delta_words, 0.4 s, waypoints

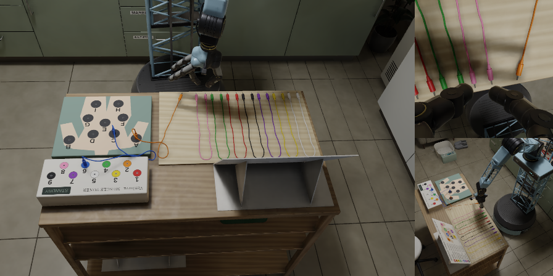R 42 1053 1081, -7 100 2, -99 -7 16, 20, tips 0 -27 176, 30 123 158, 0 17 178, -30 125 157. Base. Camera 1970, 5 80 60, 100 -6 0

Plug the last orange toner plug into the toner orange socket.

R left 69 up 2 near 9 cw 2 tipleft 1 close 6t500506499i500502498m500500501r500500501 B500500500
